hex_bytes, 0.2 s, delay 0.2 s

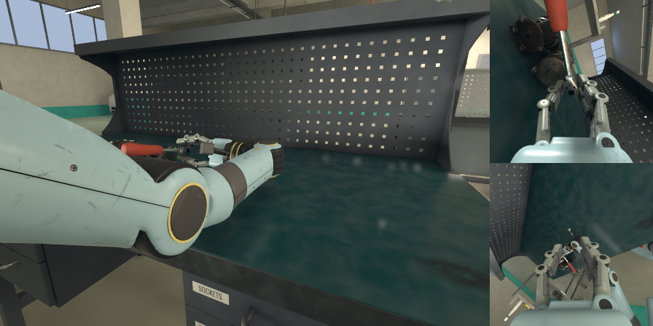R 291 -157 452, -24 87 43, 20 47 -86, 34. L -158 140 624, -90 1 43, 16 -92 35, 24. Head 26 16. Camera 214, 0 27 96, 100 0 0

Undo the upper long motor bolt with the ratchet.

800800800800800800AC77FF8088017FA7FFC9AD90800800
